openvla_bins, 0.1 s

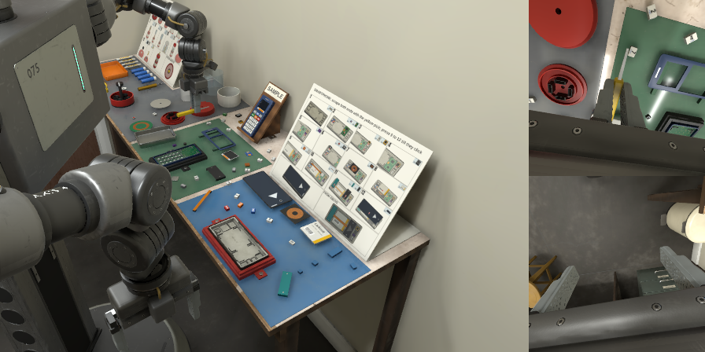R -166 245 707, 0 80 60, 81 -35 48, 110. L -237 -236 1539, -3 82 58, 55 50 -67, 11. Base. Camera 797, 0 -80 -60

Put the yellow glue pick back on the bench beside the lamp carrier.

128 128 128 128 128 128 255 127 134 135 128 128 128 0 128 128 128
